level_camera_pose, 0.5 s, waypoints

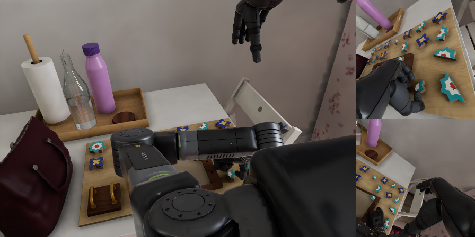R 140 212 571, 0 100 0, -15 0 99, 96, tips 15 -12 123, 21 106 124, 4 106 125, -13 107 122, -28 104 102. L 124 591 554, 0 100 0, 65 0 -76, 16, tips 17 -25 107, 17 -69 108, 6 -44 74, -10 -40 66, -21 -39 60. Base. Camera 621, -3 57 82, 100 6 0
R535553393500600500485500599096t500500500i500500500m500500500r500500500l500500500 L531648389500600500565500424016t500500500i500500500m500500500r500500500l500500500 B500500500

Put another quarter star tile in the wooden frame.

L531652389500600500564500424016i500499500m500500499l500500499
